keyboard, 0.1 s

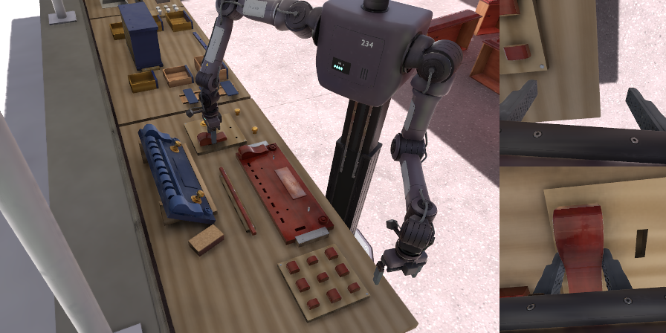R -154 1085 1354, 0 100 0, -38 0 93, 43. L 444 1038 640, 0 100 0, 98 0 20, 110. Base. Camera 1137, 1 68 73, 100 -1 0

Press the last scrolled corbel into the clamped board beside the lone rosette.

R> d8 r14 s10 x10
